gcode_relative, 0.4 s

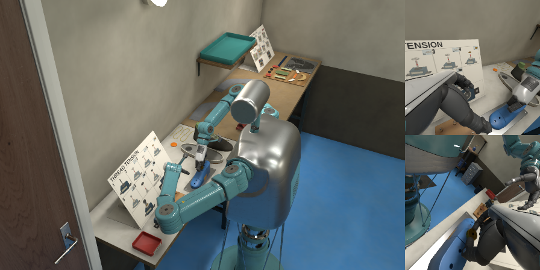R 362 -92 77, 0 -1 -100, -6 100 -1, 10, tips 17 29 106, 17 65 108, 7 44 65. L 403 81 188, -24 -67 -70, -97 18 15, 85, tips 15 3 125, 21 -96 125, 4 -96 126. Base. Camera -251 1302 1405, 32 -74 -59, -91 -41 2

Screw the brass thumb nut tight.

T1 G91 G1 X-1.2 Y-0.6 Z-0.2 A0.0 B-0.2 C-32.0 S0.0
T1 M100 (middle) 0.0 0.0 -1.4
T2 G91 G1 X0.0 Y0.0 Z0.0 A0.0 B0.0 C0.0 S85.1
